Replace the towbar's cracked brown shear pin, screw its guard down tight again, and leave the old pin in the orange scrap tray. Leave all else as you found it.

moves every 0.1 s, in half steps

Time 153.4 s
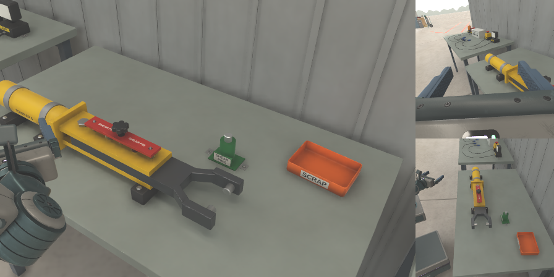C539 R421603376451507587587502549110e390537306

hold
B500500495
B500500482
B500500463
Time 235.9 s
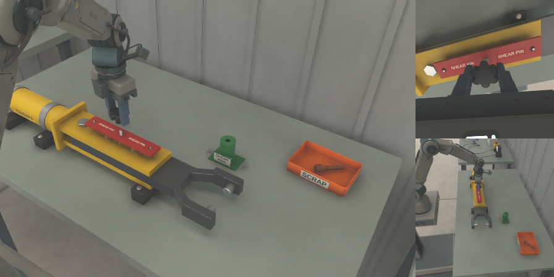C539 R449651448500600500573500432039e435547372

R497514497
hold
hold
hold
hold
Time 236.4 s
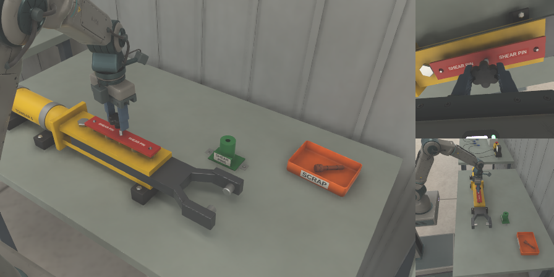C539 R449652448500600500574500433039e436548373

R502502499
R503506497
R503510497
R503510497
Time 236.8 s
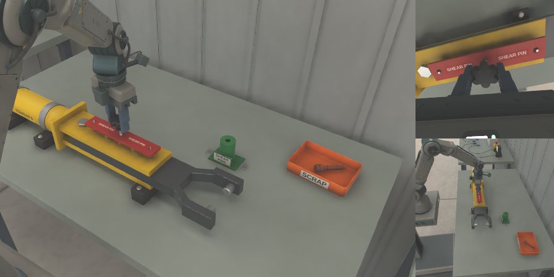C539 R449654447500600500574500433039e436548373

R503510497
R502512499
R502512499
R500512500
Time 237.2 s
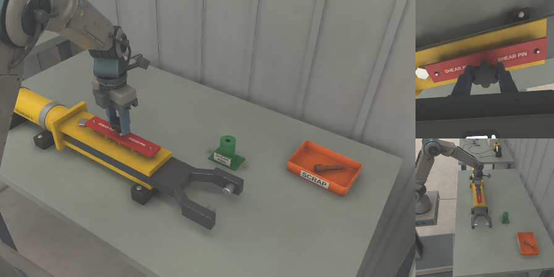C539 R450655447500600500574500433039e437548374

R500516500
R501500502
hold
hold
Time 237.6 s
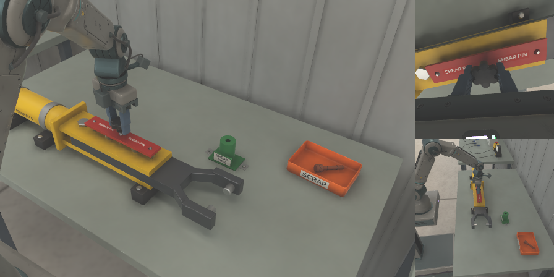C539 R450655447500600500574500433039e437549374

R499500498
hold
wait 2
R500504500
R500510500
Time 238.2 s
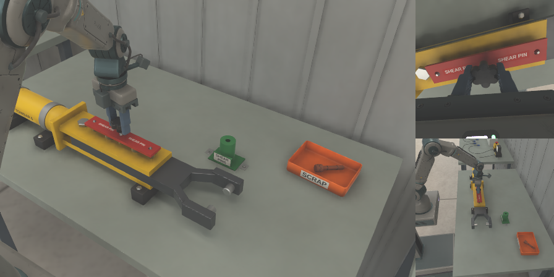C539 R450655447500600500574500433039e437549374

R499512498
R499514496
R499512496
R497510497
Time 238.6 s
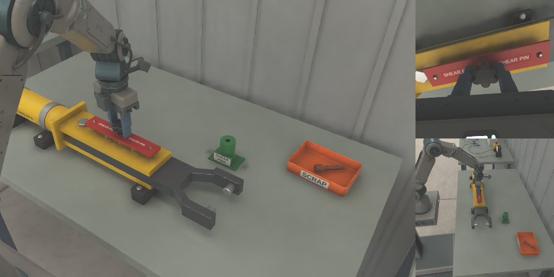C539 R450658448500600500574500433039e437549375

hold
R500500500500500500500
R499500498
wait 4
R497500497498508501500
R496500495498544501500
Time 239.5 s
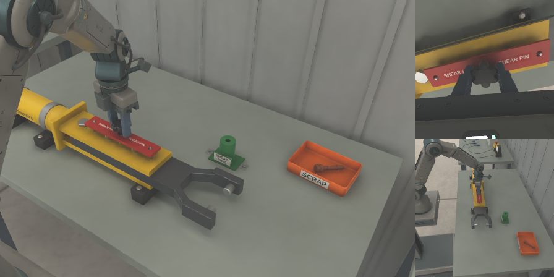C539 R450658448500600500571500430039e437549375

R496500495498586501500
R496500495500608503500
R496500495500614503500
R496500495500614503500
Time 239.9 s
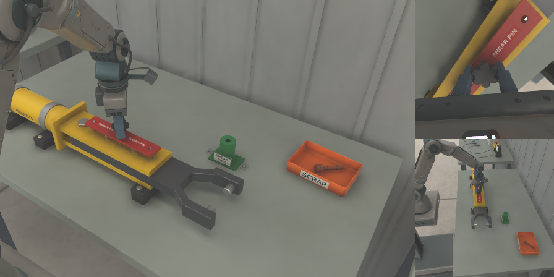C539 R450658448500600500505500400039e433548376

R497500497501616502500
R497500497501616502500
R497500497501614502500
R497500497501614502500
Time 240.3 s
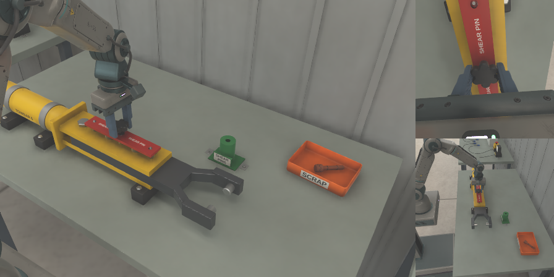C539 R450658447500600499432499426039e428548378

R497500497501614502500
R497500497503614500500
R499500498503616500500
R499500498503616500500
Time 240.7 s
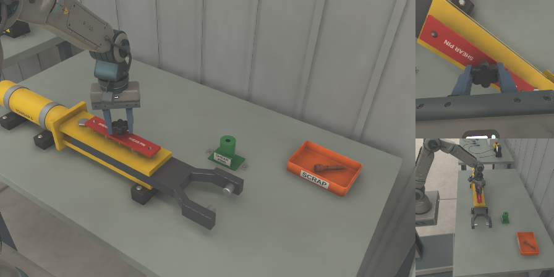C539 R450658447500600499400500497039e424548380

R499500498501614502500
R500500497501614502500
R500500497502616499500
R500500497500616500500
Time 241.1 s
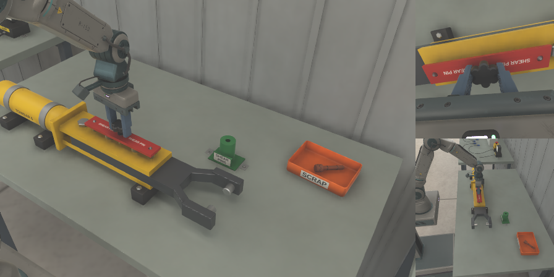C539 R450658447500600499428500569039e420548381

R500500497500614500500
R500500497500614500500
R500500497500616500500
R502500496500616500500
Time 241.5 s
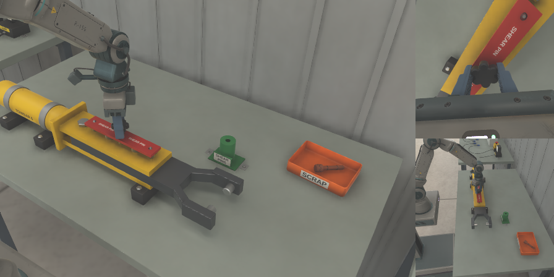C539 R450658448499600499499501600039e416548383

R502500496500614500500
R502500496500614500500
R502500496500616500500
R502500496500616500500e469506513
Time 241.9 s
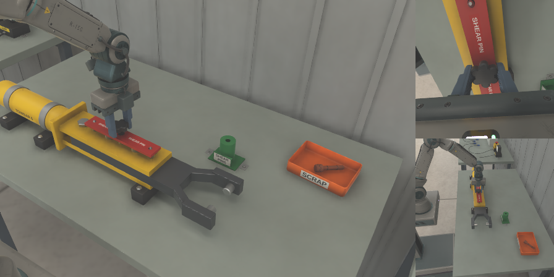C539 R450658448499600500571501570039e411549385

R500500494500608500500
R500500494500570500500
R500500494500530500500
hold
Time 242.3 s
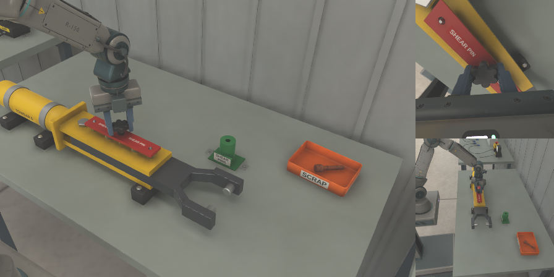C539 R450658448500600500593500536039e407550387

hold
R502498499
hold
hold
hold
R500500500
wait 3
R500500500500500500514
hold
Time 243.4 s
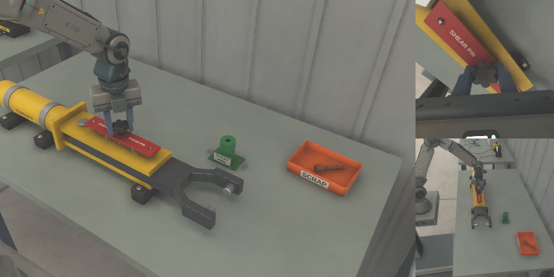C539 R450658448500600500593500536039e407550387

hold
hold
hold
hold
hold
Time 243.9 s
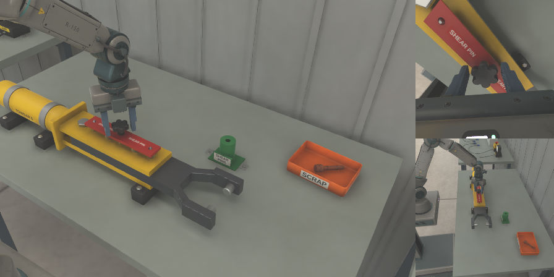C539 R450658448500600500593500536053e407550387

R500500497500472500500
R502500496500428500500
R502500496500398500500
R500500497500388500500
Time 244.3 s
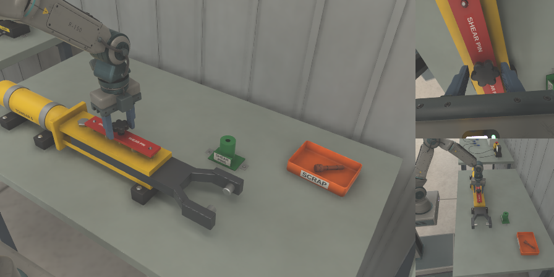C539 R450658447500600500564501577053e410549386

R499500498500386500500
R500498500500386500500
R500498500500386500500
R500500500500386500500
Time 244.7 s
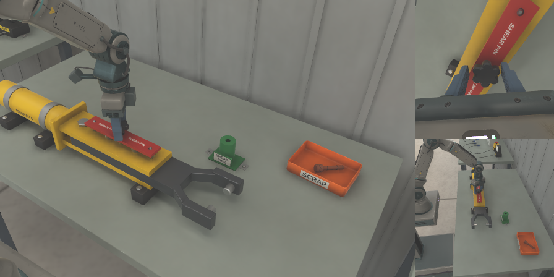C539 R450658447500600499488501599053e415548383

R500500500500386500500
R500500500500386500500
R500500500500386500500
R500500500500384500500
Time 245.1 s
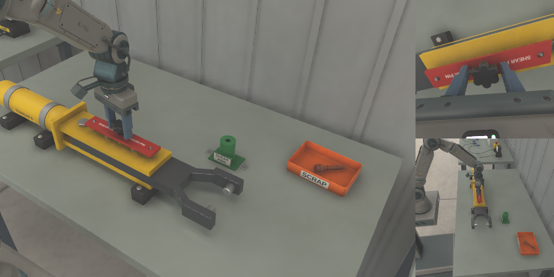C539 R450658447500600499420500560053e420548381

R500500500500386500500
R500500500500386500500
R500500500500386500500
R500500500500386500500
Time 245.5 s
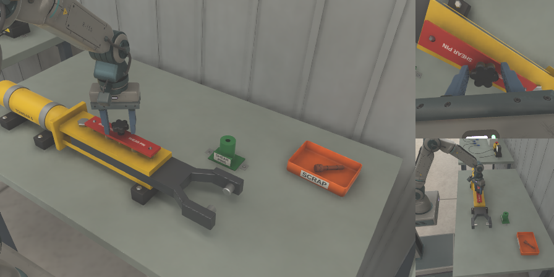C539 R450658447500600500401499484053e424548380

R500500500500386500500
R500500500500386500500
R500500500500386500500
R500500500500386500500
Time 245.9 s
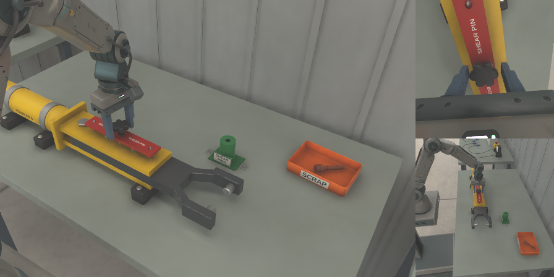C539 R450658447499600500443499418053e429548378

R500500500500386500500
R500500500500386500500
R500498500500386500500
R500500500500386500500
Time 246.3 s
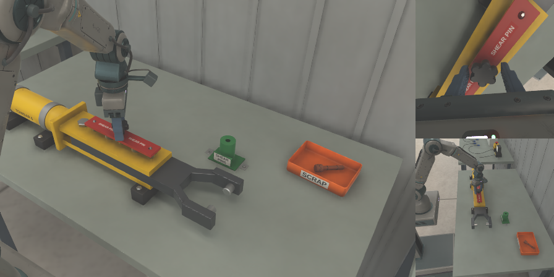C539 R450658447499600499520499402053e433549376

R500500500500386500500
R500500500500386500500
R500500500500412500500
R500500500500456500500
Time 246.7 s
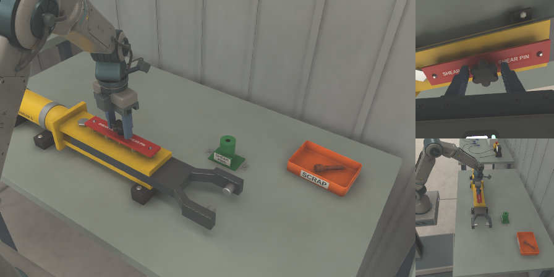C539 R450658447500600499577500436053e438550375

hold
R500500500500500500460
R500500500500502500460
R500500500500502500460
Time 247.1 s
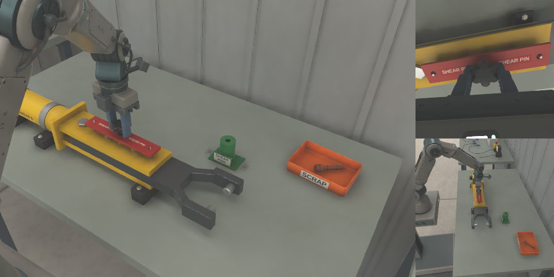C539 R450658447500600499578500437039e439550375

R500500500500500500490
R500500500500500500490
R500500500500528500490
R500500500500572500500
R500500500500604500500
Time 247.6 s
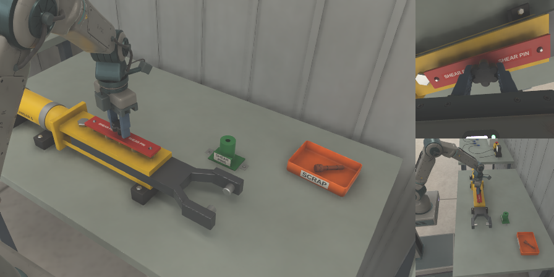C539 R450658447499600499562500422039e437549375

R502500499500612500500
R502500499500614500500
R500500497500614500500
R500500497500616500500
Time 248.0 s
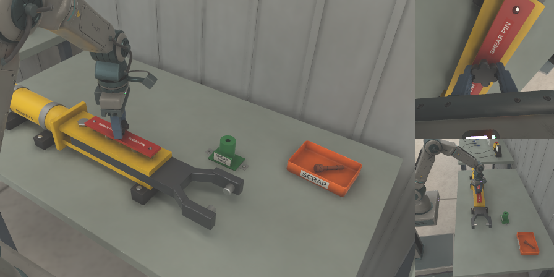C539 R450658448499600499488499401039e432548377

R500500497500614500500
R502500496500614500500
R502500496500614500500
R500500494500616500500
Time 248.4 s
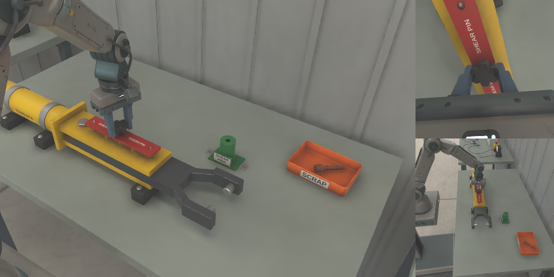C539 R450658448499600499420499440039e428548379

R500500494500616500500
R500500494500614500500
R500500494500614500500
R500500494500614500500
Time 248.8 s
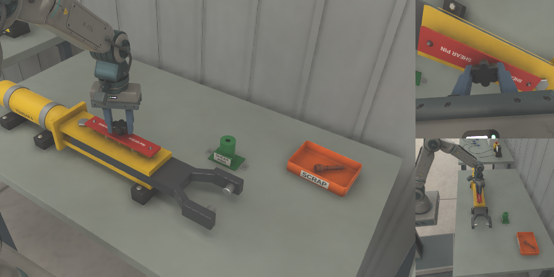C539 R450658448499600500401499516039e423548380

R499500493500616500500
R499500493500616500500
R498500494500614500500
R498500494500614500500
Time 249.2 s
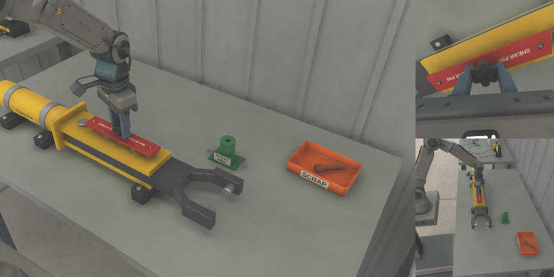C539 R450658448500600500444500583039e419548382

R498500494500614500500
R498500494498614501500e471502512
R498500494498614501500
R499500496500614500500
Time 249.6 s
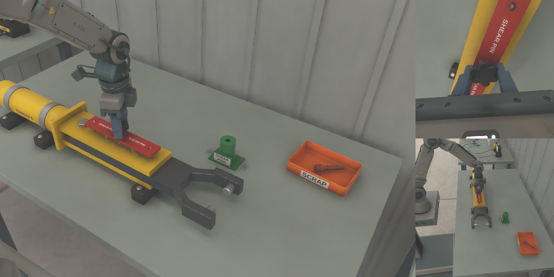C539 R450658448500600500520500598039e414548384

R499500496501614502500
R497500497500614503500
R497500497501614502500
R499500498501588502500
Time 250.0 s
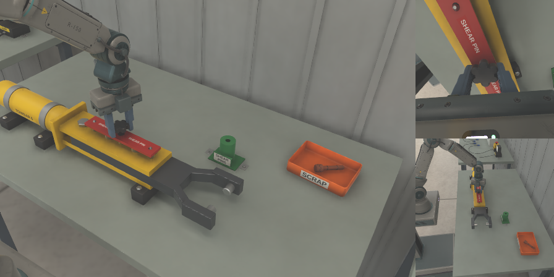C539 R450658447500600500585500553039e409549386

R499500498501544502500
hold
hold
R499500498500500500514
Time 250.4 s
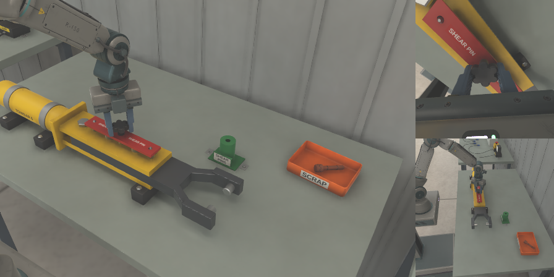C539 R450658447500600500593500536039e407550387

hold
hold
hold
R502500499501490502500
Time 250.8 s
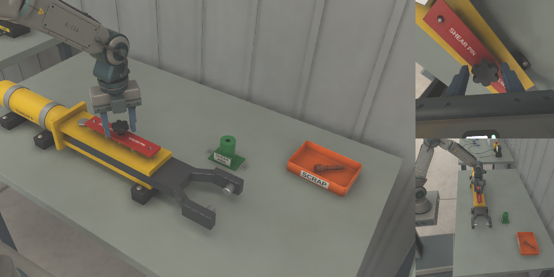C539 R450658447500600499593500536053e407550387

R500500500501450502500
R500500500500410500500
R500498500500390500500
R500498500500386500500
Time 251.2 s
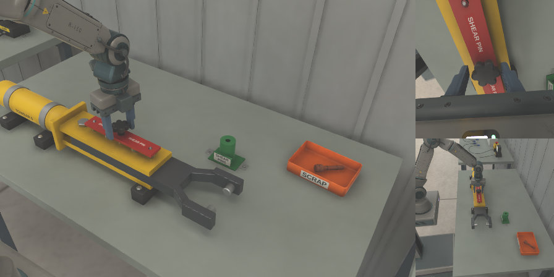C539 R450658447500600500563501577053e411549385

R500500500500386500500
R500500500500386500500
R500500500500386500500
R500498500502386499500
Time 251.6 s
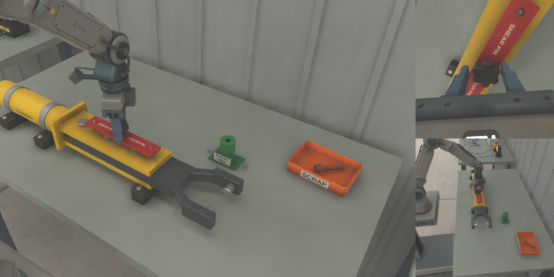C539 R450658447499600499488501599053e416548383

R500500500500386500500
R500500500500386500500
R500500500500386500500
R500500500500386500500
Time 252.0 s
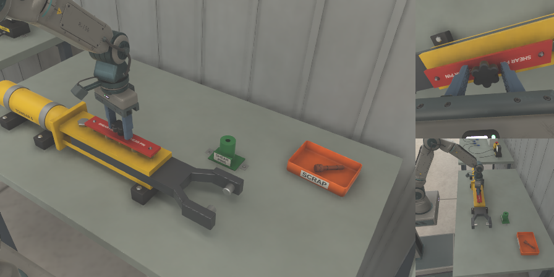C539 R450658447499600500420500560053e420548381

R500500500500386500500
R500500500500386500500
R500500500500384500500
R500500500500384500500
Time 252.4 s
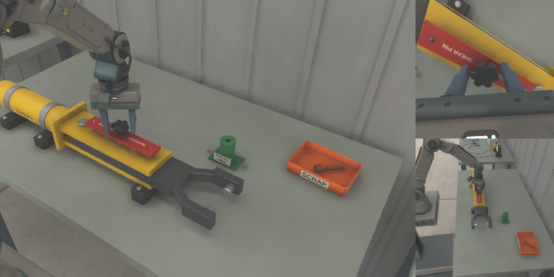C539 R450658447499600500401499484053e425548379

R500500500500386500500
R500500500500386500500
R500500500502386499500
R500500500502386499500
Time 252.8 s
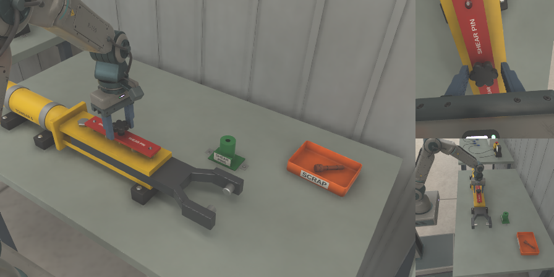C539 R450658447499600500443499418053e429548378

R500500500500386500500
R499500498499386498500
R500500500499386498500
R500500500500386500500
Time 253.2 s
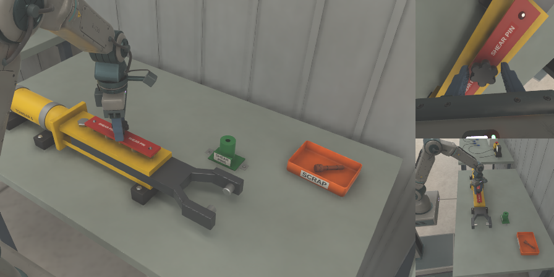C539 R450658447500600499520499402053e434549376

R500500500500386500500
R500502500500396500500
R500500500500436500500
R500500500500476500500
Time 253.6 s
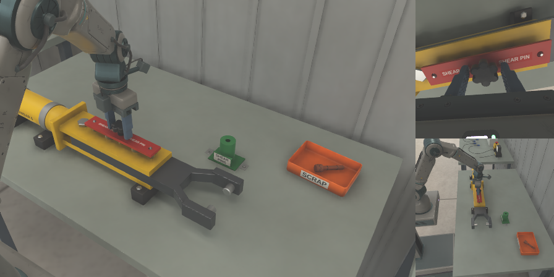C539 R450658447500600500577500436053e439550374

R500500500500496500500
R499500498500500500460
R500500500500500500460
R500500500500500500460
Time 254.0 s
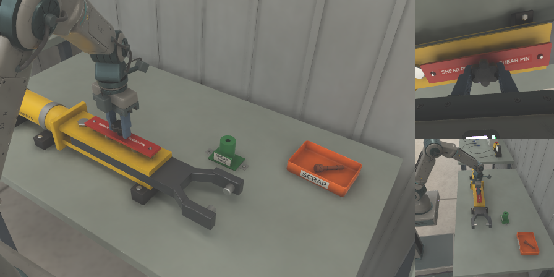C539 R450658447500600500578500437039e439550374

R500500500500500500490
R500500500500512500490
R500500500500550500490
R500500500500590500500
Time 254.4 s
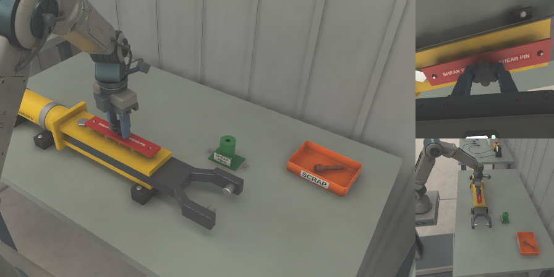C539 R450658447500600500569500428039e438549375

R500500500500610500500
R502500499500614500500
R502500499500614500500
R503500497501614502500
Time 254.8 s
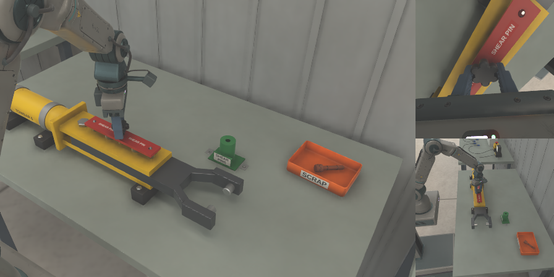C539 R449658448500600499498499400039e433549377

R503500497501614502500
R502500496500616500500
R502500496500616500500
R502500496500614500500
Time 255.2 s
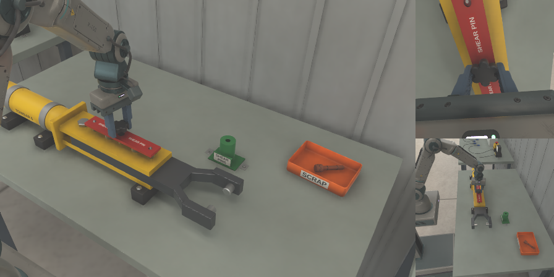C539 R450658448499600499426499433039e428548379

R502500493502614499500
R502500493502616499500
R501498492500616500500
R499498493500614500500
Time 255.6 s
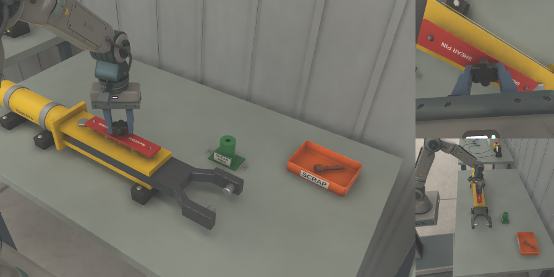C539 R450658448499600499400499507039e424548380

R499498493500614500500
R499498493500614500500
R499498493500614500500
R498500491500614500500e471500509
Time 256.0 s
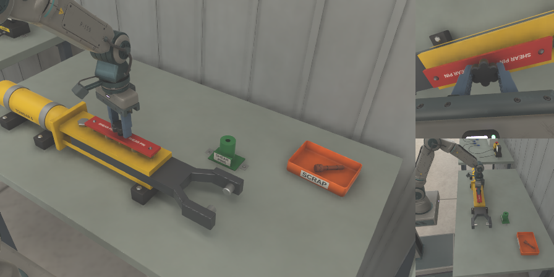C539 R450658448500600500435500576039e420548382

R496500493500616500500
R498500494500616500500
R498500494500614500500
R496500495500614500500
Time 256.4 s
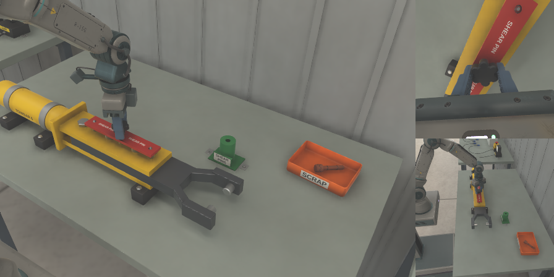C539 R450658448500600500511500599039e414548384

R496500495500614500500
R497500497500614500500
R497500497501614502500
R499500498501604502500
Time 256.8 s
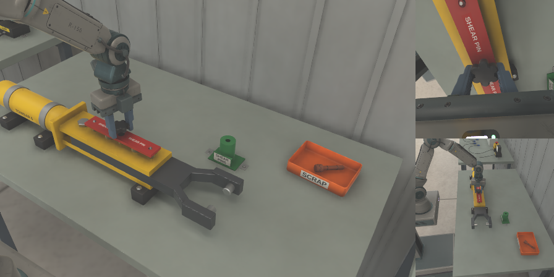C539 R450658447500600500579500561039e410549386

R499500498500566500500
hold
hold
R499500498500500500514
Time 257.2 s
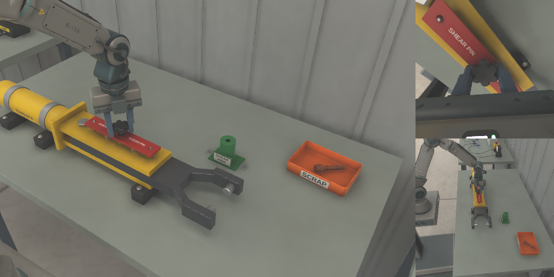C539 R450658447500600500593500536039e408550387

hold
hold
hold
hold
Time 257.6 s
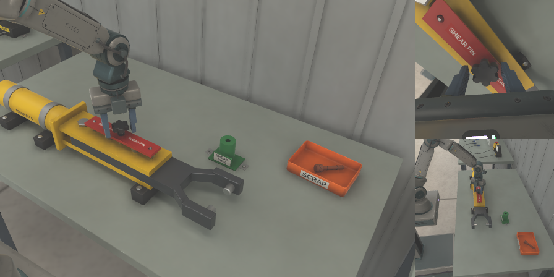C539 R450658447500600499593500536053e407550387

R500500500500472500500
R500498500500428500500
R501498502500396500500
R501498502500388500500
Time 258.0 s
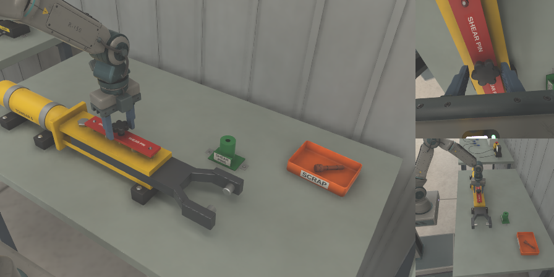C539 R450658447500600500563500577053e410549386

R500500500500386500500
R500500500500386500500
R500500500500386500500
R500500500500386500500
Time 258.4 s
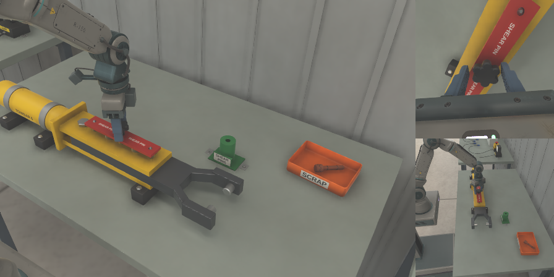C539 R450658447500600500488500599053e415548383

R500500500500386500500
R500500500500386500500
R500500500500386500500
R500500500500386500500
